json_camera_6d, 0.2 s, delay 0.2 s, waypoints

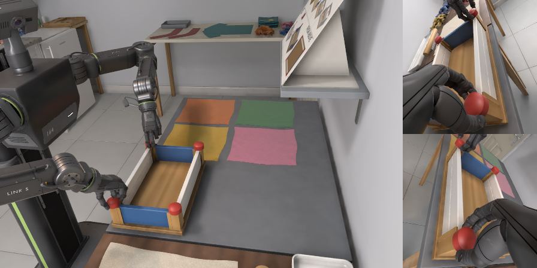R -251 193 911, 8 85 52, 66 -43 61, 29, tips 10 16 104, 21 57 106, 5 58 105, -8 36 48, -18 34 44. L -186 31 1164, 6 84 54, -23 -51 83, 29, tips 13 -15 104, 20 -58 105, 5 -56 105, -9 -36 48, -18 -34 44. Base. Camera 713, -7 -85 -52
{"right": {"position": [-0.251, 0.193, 0.911], "rotation": [-0.744, -0.293, 0.601, 0.664, -0.432, 0.610], "gripper": 0.029, "thumb": [0.010, 0.016, 0.104], "index": [0.021, 0.057, 0.106], "middle": [0.005, 0.058, 0.105], "ring": [-0.008, 0.036, 0.048], "little": [-0.018, 0.034, 0.044]}, "left": {"position": [-0.186, 0.031, 1.164], "rotation": [-0.972, 0.171, -0.159, -0.226, -0.515, 0.827], "gripper": 0.029, "thumb": [0.013, -0.015, 0.104], "index": [0.020, -0.058, 0.105], "middle": [0.005, -0.056, 0.105], "ring": [-0.009, -0.036, 0.048], "little": [-0.018, -0.034, 0.044]}, "base": [0.000, 0.000, 0.000]}

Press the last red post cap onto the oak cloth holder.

{"right": {"position": [-0.251, 0.191, 0.910], "rotation": [-0.742, -0.293, 0.603, 0.665, -0.432, 0.609], "gripper": 0.015, "thumb": [0.011, 0.021, 0.103], "index": [0.020, 0.054, 0.105], "middle": [0.005, 0.056, 0.104], "ring": [-0.008, 0.035, 0.051], "little": [-0.018, 0.034, 0.047]}, "left": {"position": [-0.186, 0.030, 1.163], "rotation": [-0.972, 0.171, -0.159, -0.226, -0.515, 0.827], "gripper": 0.015, "thumb": [0.013, -0.019, 0.104], "index": [0.020, -0.056, 0.105], "middle": [0.005, -0.055, 0.105], "ring": [-0.009, -0.034, 0.051], "little": [-0.018, -0.034, 0.046]}, "base": [0.000, 0.000, 0.000]}
